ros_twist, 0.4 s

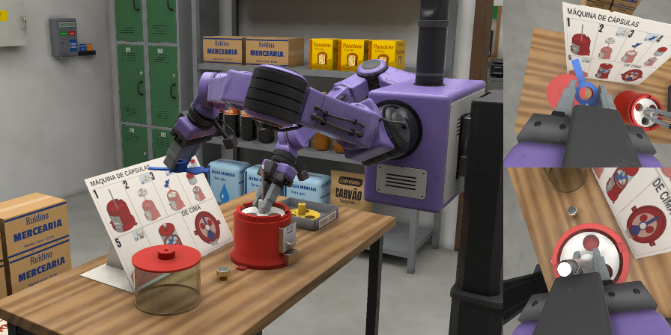R 476 18 913, 14 56 -82, 97 -25 0, 23. L 537 296 1086, 58 -3 -82, -5 -100 0, 41. Base. Camera -351 1366 1420, 52 -82 -25, -84 -54 0

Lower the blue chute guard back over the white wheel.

right_twist: {linear: {x: 0.001, y: 0.000, z: -0.002}, angular: {x: 0.00, y: 0.00, z: 0.02}}
right_gripper: {position: 0.045}
left_twist: {linear: {x: 0.000, y: 0.000, z: 0.000}, angular: {x: 0.00, y: 0.00, z: 0.00}}
left_gripper: {position: 0.031}
cmd_vel: {linear: {x: 0.000, y: 0.000}, angular: {z: 0.000}}
